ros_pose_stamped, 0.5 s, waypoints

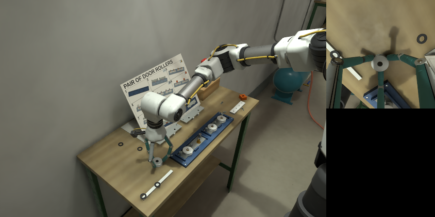R 536 -238 15, 0 0 -100, -28 -96 0, 37, tips 0 -25 199, 21 11 199, -23 14 199. Base. Camera 480 452 801, 3 -80 -60, -100 -3 -1
pose: {position: {x: 0.5355, y: -0.2381, z: 0.0154}, orientation: {x: 0.990, y: -0.140, z: 0.000, w: 0.001}}
gripper: {position: 0.0370}
thumb: {thumb_x: 0.0000, thumb_y: -0.0245, thumb_z: 0.1992}
index: {index_x: 0.0208, index_y: 0.0113, index_z: 0.1992}
middle: {middle_x: -0.0227, middle_y: 0.0138, middle_z: 0.1994}
base: {forward: 0.0000, left: 0.0000, turn_left: 0.000}

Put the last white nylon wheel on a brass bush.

pose: {position: {x: 0.5243, y: -0.2453, z: 0.0382}, orientation: {x: 0.990, y: -0.140, z: 0.001, w: 0.001}}
gripper: {position: 0.0224}
thumb: {thumb_x: 0.0000, thumb_y: -0.0163, thumb_z: 0.1975}
index: {index_x: 0.0096, index_y: 0.0055, index_z: 0.1962}
middle: {middle_x: -0.0113, middle_y: 0.0063, middle_z: 0.1965}
base: {forward: -0.0001, left: 0.0000, turn_left: 0.000}
